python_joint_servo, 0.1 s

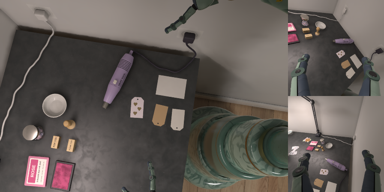R joints 28 6 -38 95 -136 53 -111, 429 111 443, 44 78 -44, 87 -49 -1, 83, tips 0 -49 96, 0 49 97. L joints -39 7 41 96 94 -43 30, 173 372 254, 84 -6 -54, 16 -92 35, 83, tips 0 50 96, 0 -49 97. Torso joints 666. Camera 224 310 954, 15 -10 -98, -58 -81 -1
right.servo_j([0.493, 0.097, -0.657, 1.662, -2.374, 0.925, -1.935])
right.gripper.move(0.083)
right.move_thumb(0.000, -0.049, 0.096)
right.move_index(0.000, 0.049, 0.097)
left.servo_j([-0.682, 0.124, 0.712, 1.676, 1.639, -0.753, 0.524])
left.gripper.move(0.083)
left.move_thumb(0.000, 0.050, 0.096)
left.move_index(0.000, -0.049, 0.097)
torso.move(0.666)

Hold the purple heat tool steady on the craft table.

right.servo_j([0.494, 0.098, -0.656, 1.663, -2.373, 0.927, -1.935])
right.move_index(0.000, 0.048, 0.097)
left.servo_j([-0.682, 0.125, 0.711, 1.676, 1.637, -0.753, 0.529])
left.move_thumb(0.000, 0.049, 0.096)
left.move_index(0.000, -0.048, 0.097)
